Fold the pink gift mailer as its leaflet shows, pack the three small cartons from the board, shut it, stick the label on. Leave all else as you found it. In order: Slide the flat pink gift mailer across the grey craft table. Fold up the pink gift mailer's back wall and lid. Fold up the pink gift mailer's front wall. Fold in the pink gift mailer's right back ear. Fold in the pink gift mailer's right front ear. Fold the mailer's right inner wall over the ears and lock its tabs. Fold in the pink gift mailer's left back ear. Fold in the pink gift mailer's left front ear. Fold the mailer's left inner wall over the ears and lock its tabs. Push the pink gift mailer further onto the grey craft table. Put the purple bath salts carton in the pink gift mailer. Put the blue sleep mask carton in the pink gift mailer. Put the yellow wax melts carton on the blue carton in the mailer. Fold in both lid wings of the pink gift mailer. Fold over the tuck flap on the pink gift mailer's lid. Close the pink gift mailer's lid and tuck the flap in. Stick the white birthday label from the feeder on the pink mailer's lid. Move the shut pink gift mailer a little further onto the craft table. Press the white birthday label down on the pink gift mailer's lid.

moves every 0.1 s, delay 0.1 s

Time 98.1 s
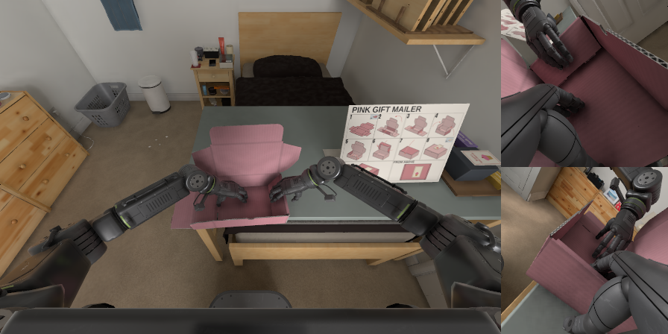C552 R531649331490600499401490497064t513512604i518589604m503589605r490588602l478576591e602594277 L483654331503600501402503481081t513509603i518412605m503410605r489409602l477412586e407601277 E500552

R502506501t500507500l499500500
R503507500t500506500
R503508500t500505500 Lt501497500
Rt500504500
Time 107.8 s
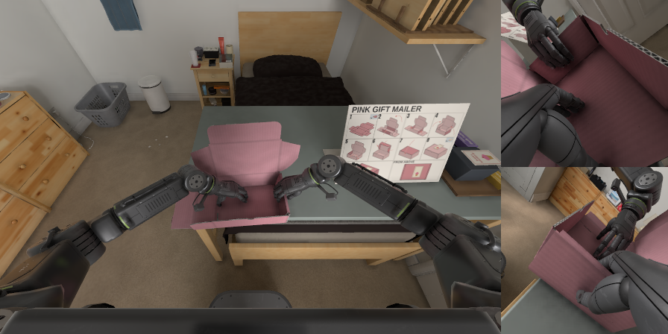C552 R532648331491600499401491495011t514545601i517568606m503569606r490569603l476579590e601593277 L483654331505600502402505481081t513507603i518412605m503411605r489409602l477412586e406601276 E500552

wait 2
Rl501503498
Ri500488498 Lm499503502
Rm500499500
R499495500r500499500l500502499
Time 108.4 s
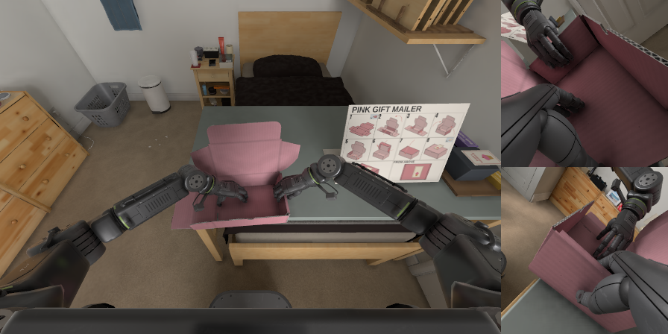C552 R532648331491600499401491495011t514545601i518567606m503569606r490569603l477583588e601593277 L483654331505600502402505481081t513507603i518412605m503411605r489409602l477412586e406601276 E500552

R499494500
Rl499502499
Rm500498500l499502499
Rt505532476i499486498m500495500
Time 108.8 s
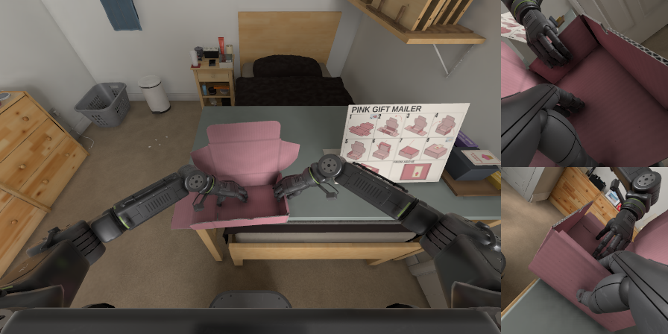C552 R532648331491600499401491495009t514546601i518567606m503569606r490569603l477586587e601593277 L483654331505600502402505481081t513507603i518412605m503411605r489409602l477412586e406601276 E500552

Rl500502499 Lm499502502
Rm500496499r500498500
Ri500488498m500499499r500495499
Ri500489498r500494499
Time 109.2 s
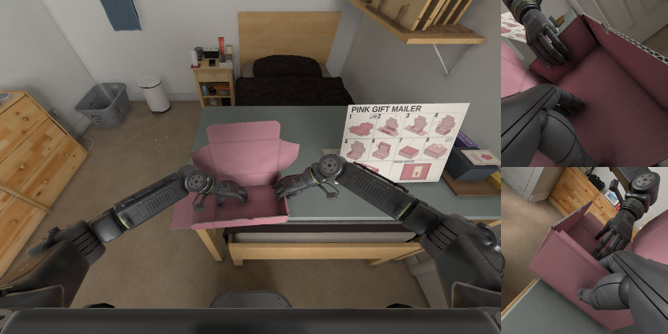C552 R532647332491600499401491496006t514547601i517565606m503567606r490568603l477589585e601593277 L483654331505600502402505481081t513507603i518412605m503411605r489409602l477412586e405601276 E500552

Rl500499501 Lm499501502
hold
Lt501500500
Rl500499501
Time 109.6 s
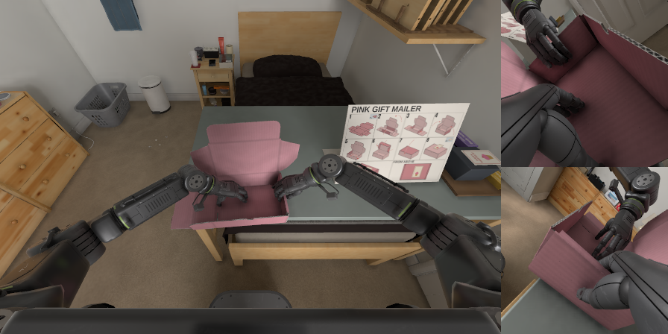C552 R532647332491600499401491496005t514548601i518564606m503567606r490566602l477588585e601593277 L483654331505600502402505481081t513507603i518412605m503411605r489409602l477412586e405601276 E500552

Ri499491499m500493498
Rl500498501
Rm500495498 Lm499500502
Rl500498501
Rl500498501
Rl500498501
Rl500498501
Rl500498501
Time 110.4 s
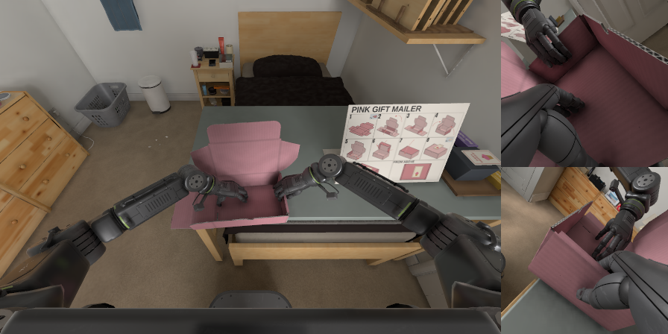C552 R532647332491600499401491495004t514547602i517563606m503564605r490565602l477584588e601593277 L483654331505600502402505481081t513507603i518412605m503411605r489409602l477412586e406601276 E500552

Lm499500502
Rm500498500l499498501
Rt505531476i500493499l499502499 Lm499499502
R498499499t503525482i500498499m501500500r500499500
R497502499500501503500t502520488i501500500m500501500
R497505499500501504500t501515492i500502500m500502501r499500500l500499501
R496507499500501504500t501512494i500502500m500503500
R496508498500500504500t501510495i500502500m500501500
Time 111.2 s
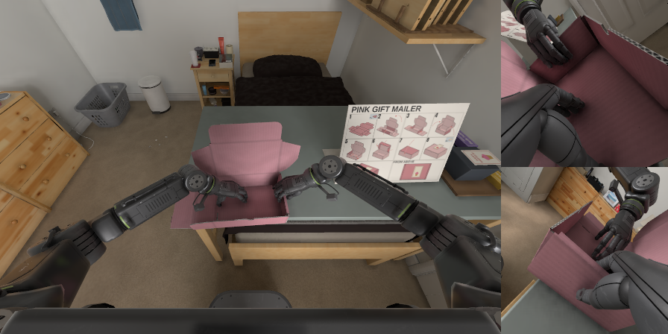C552 R532648332488599500401488496007t514546602i518565606m503566605r489566602l476586587e601594277 L483654331504600501402504481081t513507603i518412605m503411606r489409602l477412586e406601276 E500552

R496509498500500503500t500506497i500498499m500501499r501498499l500501500
R496512497499500503500t500505498 Lm500498500
R497514498499500503500t500505498m500501500
R497515498l500499501
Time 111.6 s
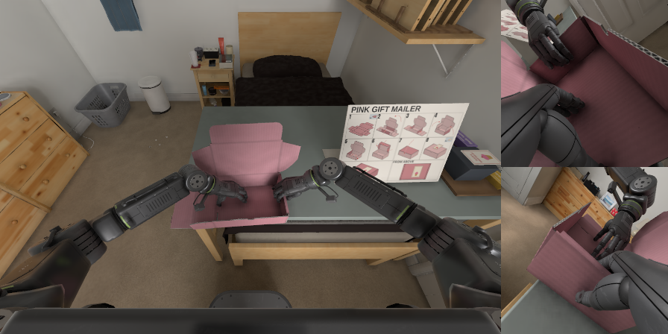C552 R531650332484599500401484496010t513542604i517564605m503567604r490564602l476586587e601595276 L483654331503600501402503481081t513507603i518412605m503411606r489409602l477412586e406601277 E500552

R498516498t501507497i500501500 Lm500498500
R499516498l500499500
R499516498l500501500 Lm501498500
R500514498
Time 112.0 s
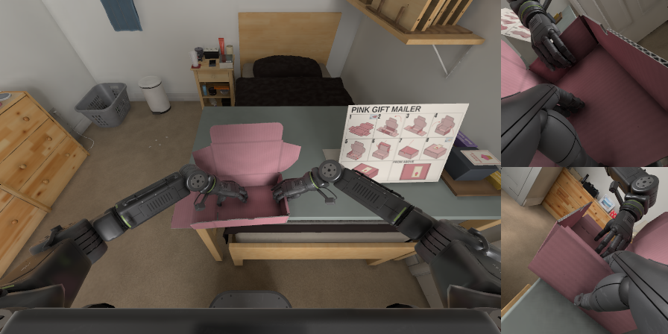C552 R531652332483598501402483496014t512539604i517564605m503568605r490564601l476588586e600597276 L483654332502600501402503481081t513506603i518412605m503410605r489409602l477412586e407601278 E500552

R500513498498501500500 Lm501499500
R501512498
hold
hold
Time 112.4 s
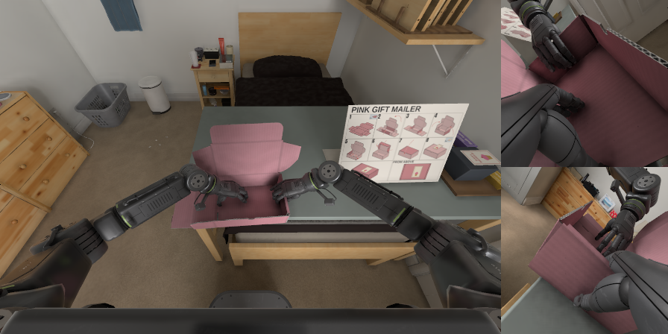C552 R531653332483598502402483496015t512538605i517565605m503568605r490564601l476590584e600597276 L483654332502600501402502481081t513506603i518412605m503409605r489409602l477412586e407601278 E500552

Lm501500501
hold
Lt502501500
Lm502500501
hold
Lm502501501
hold
hold
Lt502501500
hold
hold
Rt501509497 Lm502502501
hold
hold
hold
hold
Rm500501500
Rt501508497i500501500
hold
Lt502501500m501503501
hold
hold
hold
hold
Lt503501500
Lm502503502
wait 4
Lm501504501
Lt502501500
hold
hold
L499507498
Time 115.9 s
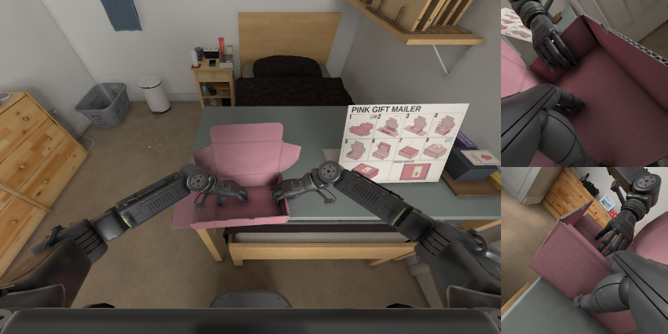C552 R531653332483598502402483495017t512538605i517565605m503569605r490564601l476590584e600597276 L483654332502600501402502481081t513506603i518412605m503410605r489409602l477412586e407601278 E500552

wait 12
R501507497l500497502
R501503497t501503499l500499501 Lm502504501
R501499498t500499500l500499500
R501496498t500499500i500501500m500501500r500501500
Rt500499500i500502500m500502500r500502500 Lm501504501
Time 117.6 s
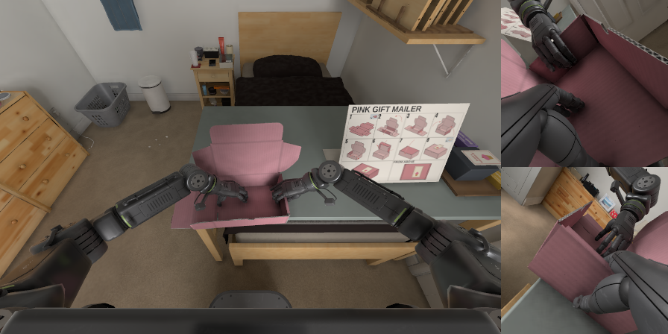C552 R530652331483599501402483496018t512536605i517566605m503569605r490564601l476590584e600597275 L483654331502600501402502481081t514506603i518412605m504410605r489409602l477412586e407601277 E500552

R502498498t500499500i500503500m500503500r500503500l500499500
Rt500496500i500505500m500505500r500505500l500499500
R501497499t501485499i500510500m500510500r500510500l500501500 L499505497t501500500
R501480499t501474500i500512501m500514501r500514501l499502499 L499496497m500504502
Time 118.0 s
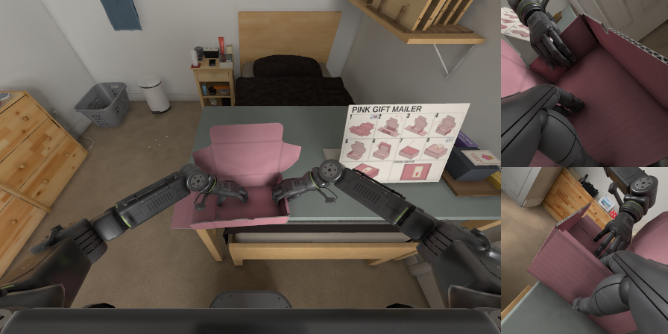C552 R531651331483598500402483496025t512534605i518570605m503573605r490568602l477586587e601596275 L483654331502600501402502481081t514506603i518412605m504410605r489409602l477412586e407601277 E500552

R500459499t501474499i500512500m500512500r500512501 L498484497t501500500
R497443499500501499500t500482500i500506500m500506500r500506500e514477507 L498464497500498501500t500502501
R491440498500501498500i500501500m500500499r499500500e510476511 L495447497500496500500t498503501m500499500
R473455500499504494500t500497500i500497500m500497500r500497500 L487440495500493499500t498503501m499497499
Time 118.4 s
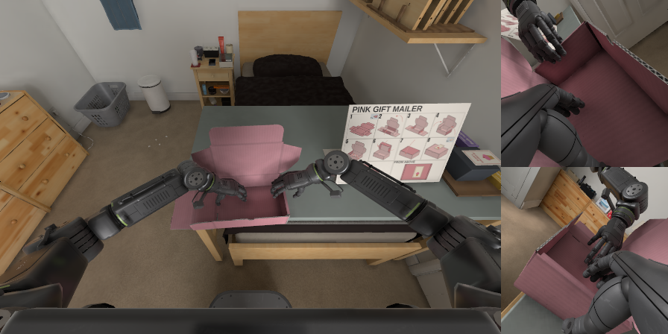C552 R530635331484599500401484497064t512507605i518582605m503585605r490580602l476589585e605590276 L482645330501600501402501479081t514509603i518412605m504414607r489409602l477412586e404598277 E500552

R455477501499507491500i500496500m500496500r500496500 L476443493500490498500t499502500
R443500503499509489500i500495500m500496500r500496500l501499500 L460457490501486497500
R443518503500509489500i500496500m500495500r500496500 L446473488502482496500
R458536501500507492500i500496500m500495500 L438485487502480495500e451467454
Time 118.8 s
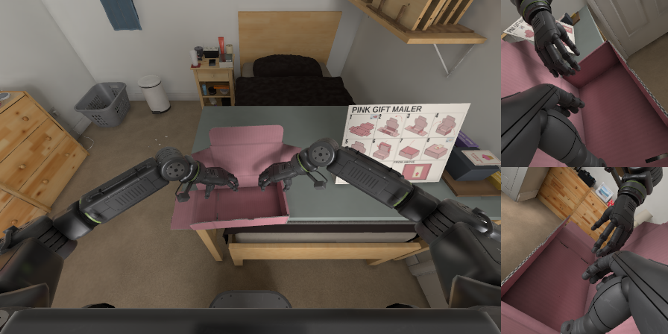C552 R517631331493600499400493504061t513506605i518577605m503581605r490576602l476588586e600589282 L474631328503600502405504468081t513510603i518412605m503411606r489409602l477412586e396593274 E500552

R476550499501504495500i500497500m500495500 L434492486502479495500
R491555498m500495500 L434495488502479495500
R498552498m500496500 L435499493502479495500
R501542499i500499500 L440506507500480496500
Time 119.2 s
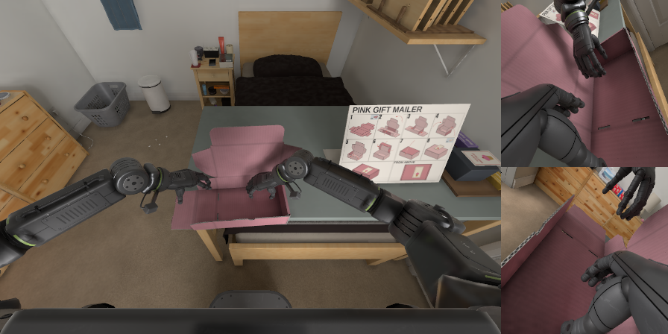C552 R509646332499600499400499509056t513506605i517574605m503575605r490574602l477587585e590595286 L453628324509599506416510447081t513511603i518412605m503411606r489409602l477412586e381581258 E500552

R501531499 L447513523499481496500
R501519500 L457521539497483496500
L467524545496486497500
Rl500500501 L480519536497491498500
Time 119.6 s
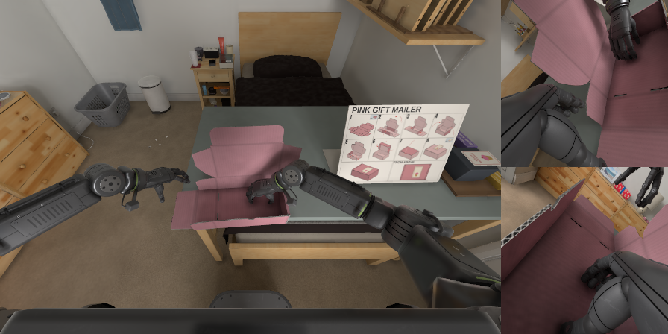C552 R509654333500600500400500509056t513504604i517573605m503573605r490574602l477587585e587599285 L435634335513599506431513429081t513511603i518412605m503411606r489409602l477412586e378577254 E500552

Rl499500501 L491511521
Rt499503500m500501501l499499501
R503509498l500496502
Rl501495503
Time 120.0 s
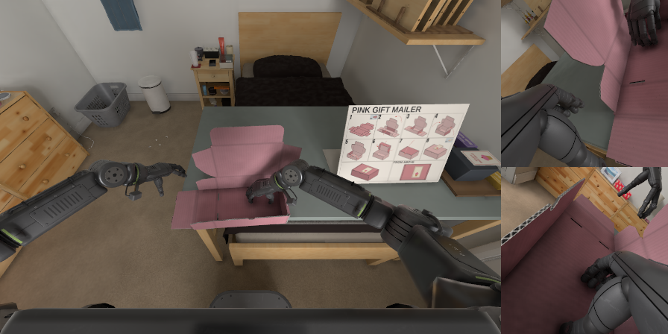C552 R509654333499600500400499509056t513504604i518573605m504573605r490574602l476587586e587599285 L432637340514599505434513426081t513511603i518412605m503411606r489409602l477412586e379580256 E500552

Rt499504500l500496502
Rl500498501
Rt498504501l500497501
Rl500497501 L502500501
Rt498505501i500500501m499501502l500496502
Rl500496502
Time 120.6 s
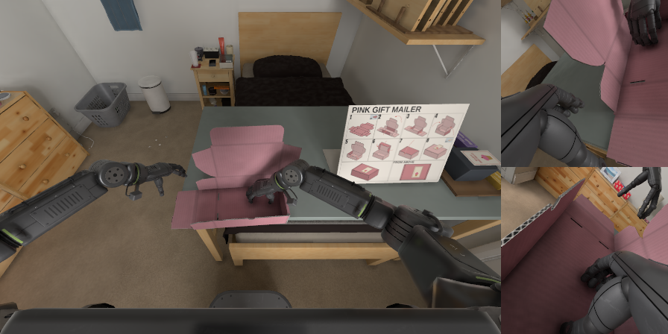C552 R509654333499600500400499509056t513504604i518573605m504573605r490574602l477579590e587599285 L432637340514599505434513426081t513511603i518412605m503411606r489409602l477412586e379580257 E500552

hold
Rt499503500m500500501
Rt500508500i500497500m500498500
Rt500515499i500493499m500496499
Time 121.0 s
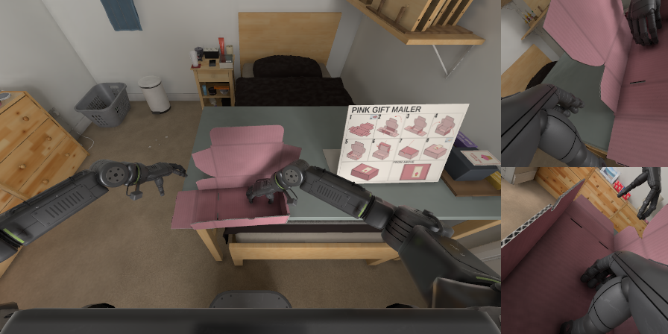C552 R509654333499600500400499509056t513504605i518573606m503573605r490574602l477575592e587599285 L433637340514599505434513426081t513511603i518412605m503411606r489409602l477412586e380580257 E500552

Rt501521498i500490499m500494499 L506502509498499499500t499494502i500506501m500505500r500506500l500504502
Rt500520498m500495499 L515505522496499498500t499488501i500511500m500511499r500512500l500508504
Rt500516499i500493500m500499500 L524517527495499497500t500488501i500511500m500511500r500512500l500508504
Rt500508500i500497500m500502501 L529532519494501498500t500489500m500511500r500511500l500506503
Rt500502500i500499500m500503501 L529538505495501499500t500497499i500501499m500505500r500505500l500502501
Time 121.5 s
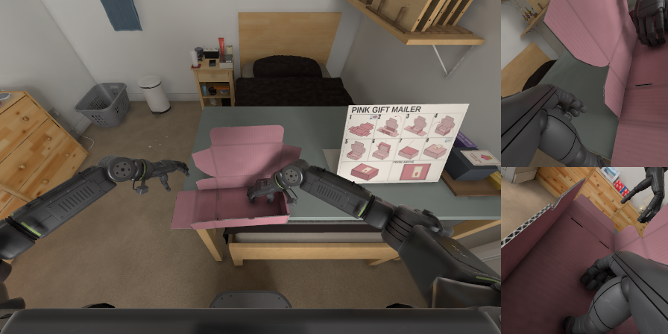C552 R509654333500600500400500509044t513512604i518570605m503568604r490574602l477575592e587599285 L436639345515599502435512425066t513500605i517423606m503420605r489420602l476419589e383585262 E500552

Rt500499500 L526532492t500499500m500501500r500504500l500504501
Rt500497500i500501500m500503500 L520519480500500501500t500492500i500507500m500502500
Rt500496501 L515509466503499502500t500498500i500502500l500501500
L516502458506497504500t500491500i500504500l500501500
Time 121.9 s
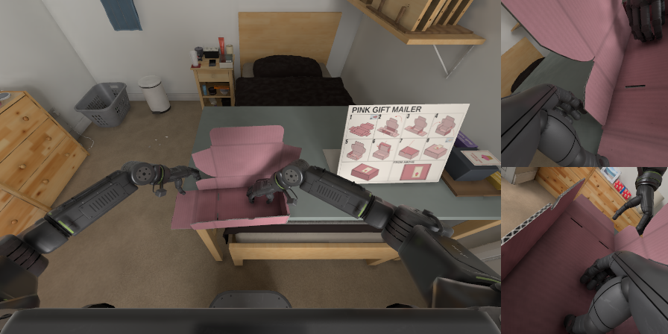C552 R509654333499600500400499509044t513513604i518570605m504569605r490574602l477575592e587599285 L445649344516599497434509425058t513496605i517426605m503425605r489426602l477424591e389592265 E500552

Rt499495501i500502501m500503501 L523499455507497504500t500502500i500498500
L533498460508496504500
Ri500503500 L542498469508495504500
L545498479507492502500
